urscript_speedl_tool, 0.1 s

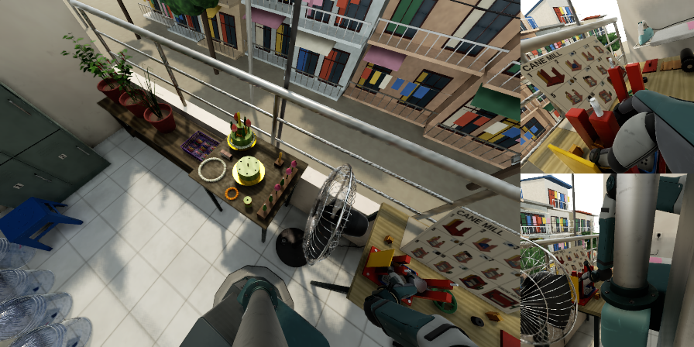R 529 773 17, 32 50 80, 90 11 -43, 29, tips 15 25 124, 21 69 125, 4 68 125. Base. Head 125 61. Camera 895, 0 87 49, 100 0 0

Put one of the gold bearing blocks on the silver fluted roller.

speedl(in_tool([0.000, -0.014, -0.001, 0.04, -0.01, -0.02]), a=5)
rq_move(180)
set_thumb([0.000, 0.000, 0.000])
set_index([0.000, 0.000, 0.000])
set_middle([0.000, 0.000, 0.000])
set_base([0.000, 0.000, 0.00])
set_head([0.00, 0.00])
